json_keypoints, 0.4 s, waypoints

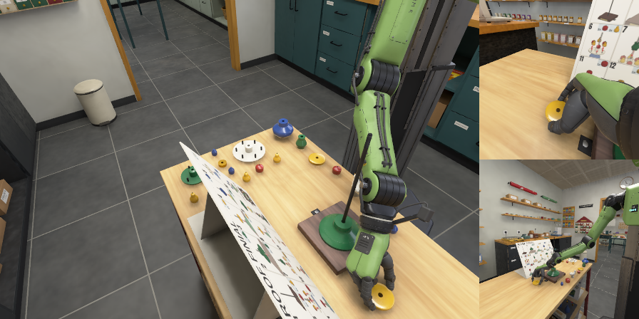R 591 -361 788, 42 28 -87, 56 -83 0, 32, tips 15 14 124, 15 77 126, 6 44 67, -10 41 59. Camera 806 -619 1403, -74 -2 -67, 5 100 -8
{"arm": {"points": [541.0, -394.0, 891.3, 576.7, -339.2, 787.5, 605.4, -382.0, 787.5], "thumb": [15.2, 13.7, 124.3], "index": [15.1, 76.9, 125.5], "middle": [6.2, 43.8, 67.0], "ring": [-10.0, 40.7, 58.8]}}

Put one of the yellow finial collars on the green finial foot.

{"arm": {"points": [549.3, -375.4, 957.7, 588.6, -326.6, 853.7, 609.2, -357.4, 853.7], "thumb": [15.3, 24.6, 123.3], "index": [15.4, 66.7, 124.5], "middle": [6.2, 43.8, 62.8], "ring": [-10.0, 42.3, 55.8]}}
